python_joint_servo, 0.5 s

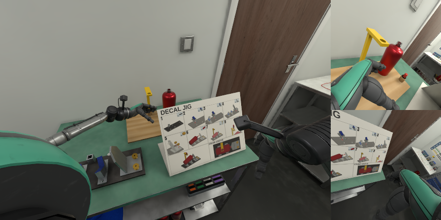R joints 38 23 -38 128 18 -112 48, 424 -75 236, 0 0 -100, 100 0 0, 96, tips 15 -12 123, 21 106 124, 4 106 125, -13 107 122, -28 104 102. L joints 7 61 -14 81 124 -25 3, 555 394 131, 39 -79 -47, -89 -45 0, 96, tips 15 12 123, 21 -104 125, 4 -107 125, -13 -107 122, -28 -104 102. Torso joints 333. Base. Head 30 34. Camera 97 44 584, 69 41 -60, 50 -87 -2
right.servo_j([0.665, 0.396, -0.668, 2.243, 0.314, -1.951, 0.834])
right.gripper.move(0.096)
right.move_thumb(0.015, -0.012, 0.123)
right.move_index(0.021, 0.106, 0.124)
right.move_middle(0.004, 0.106, 0.125)
right.move_ring(-0.013, 0.107, 0.122)
right.move_little(-0.028, 0.104, 0.102)
left.servo_j([0.127, 1.068, -0.242, 1.415, 2.170, -0.443, 0.052])
left.gripper.move(0.096)
left.move_thumb(0.015, 0.012, 0.123)
left.move_index(0.021, -0.104, 0.125)
left.move_middle(0.004, -0.107, 0.125)
left.move_ring(-0.013, -0.107, 0.122)
left.move_little(-0.028, -0.104, 0.102)
torso.move(0.333)
base.move(0.000, 0.000, 0.000)
head.move(0.519, 0.601)

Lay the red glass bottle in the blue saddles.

left.servo_j([0.413, 1.173, -0.743, 1.462, 2.147, 0.100, 0.430])
left.move_index(0.021, -0.106, 0.124)
left.move_ring(-0.012, -0.107, 0.122)
